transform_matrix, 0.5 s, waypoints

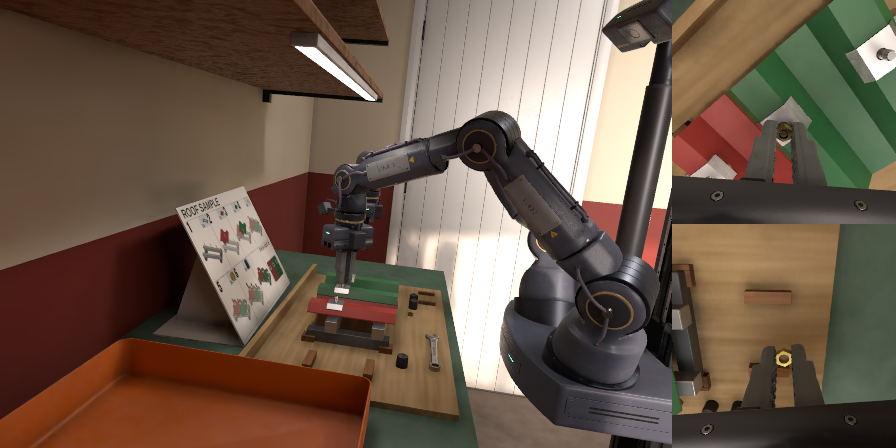R 542 -259 135, 0 0 -100, 10 -99 0, 12. L 553 2 113, 0 0 -100, -70 -72 0, 12. Base. Camera 428 1059 439, 14 -97 -19, -98 -16 9
right matrix: 0.995 0.104 0.004 0.542 0.104 -0.995 0.002 -0.259 0.004 -0.002 -1.000 0.135; gripper: 0.012
left matrix: 0.718 -0.696 0.003 0.553 -0.696 -0.718 0.001 0.002 0.001 -0.003 -1.000 0.113; gripper: 0.012
base: 0.000 0.000 0.000

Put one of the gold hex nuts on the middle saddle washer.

right matrix: 0.995 0.104 0.004 0.542 0.104 -0.995 0.002 -0.258 0.004 -0.002 -1.000 0.135; gripper: 0.000
left matrix: 0.565 -0.825 0.001 0.553 -0.825 -0.565 0.001 0.002 0.000 -0.002 -1.000 0.107; gripper: 0.000
base: 0.000 0.001 -0.001
